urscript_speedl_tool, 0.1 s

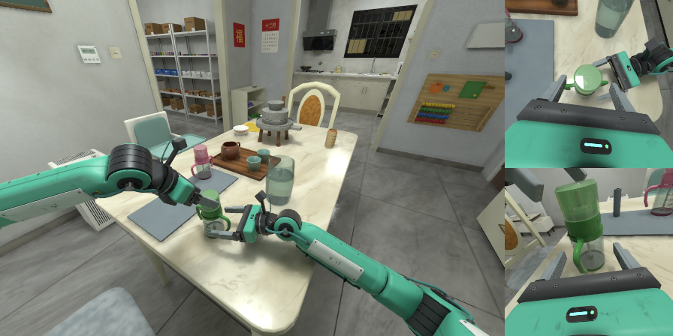R -96 447 409, -94 22 26, 26 0 97, 92. L -139 338 402, 45 75 48, 73 0 -69, 85. Base. Camera 1264, 0 52 85, 100 0 0

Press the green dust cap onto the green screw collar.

speedl(in_tool([0.030, 0.001, -0.113, 0.00, 0.00, 0.00]), a=5) # right
rq_move(41) # right
speedl(in_tool([0.068, -0.005, -0.166, 0.00, 0.00, 0.00]), a=5) # left
rq_move(58) # left
set_base([0.000, 0.000, 0.00])
